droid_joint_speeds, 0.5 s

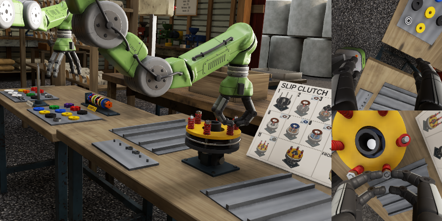R joints 26 22 14 79 117 152 142, 518 -412 978, 1 0 -100, 62 -78 0, 14, tips 19 -14 130, 18 15 131, -18 11 129, -18 -10 129. L joints 22 37 40 24 136 125 -61, 622 415 1036, 1 0 -100, 100 9 1, 126, tips 19 74 147, 18 -74 147, -18 -74 146, -18 74 147. Torso joints 819. Base. Camera -482 -799 1250, 83 52 -22, 54 -84 6

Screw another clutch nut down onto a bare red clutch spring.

[0.00, -0.06, 0.12, -0.09, 0.03, -0.04, 0.04, 0.91, 0.000, -0.002, 0.000, 0.000, 0.006, 0.002, 0.000, 0.005, 0.002, 0.000, -0.005, 0.002, 0.00, 0.00, 0.00, 0.00, 0.00, 0.00, 0.00, 0.00, 0.000, 0.000, 0.000, 0.000, 0.000, 0.000, 0.000, 0.000, 0.000, 0.000, 0.000, 0.000, 0.000, 0.000, 0.000, 0.000]
